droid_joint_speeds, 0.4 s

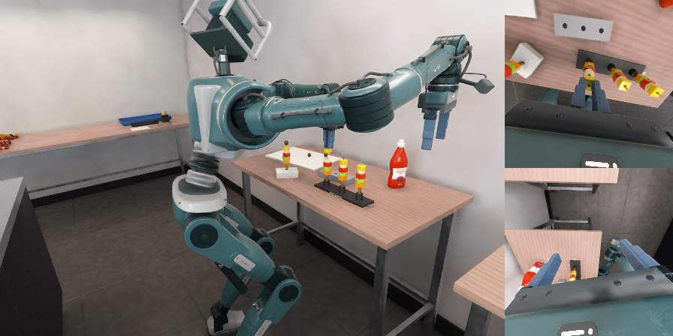R joints 109 64 -91 85 97 -107 82, 468 -408 306, 0 0 -100, -87 -50 0, 110. L joints 89 22 -87 99 -90 93 92, 432 39 183, 0 0 -100, 27 -96 0, 13. Torso joints 306. Base. Camera -161 -979 518, 24 91 -34, 96 -28 -6

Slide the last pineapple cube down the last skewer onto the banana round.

[0.00, 0.00, 0.00, 0.00, 0.00, 0.00, 0.00, 0.00, -0.10, 0.00, -0.08, 0.00, -0.11, -0.10, 0.00, 0.88, 0.000, 0.000, 0.000, 0.000]
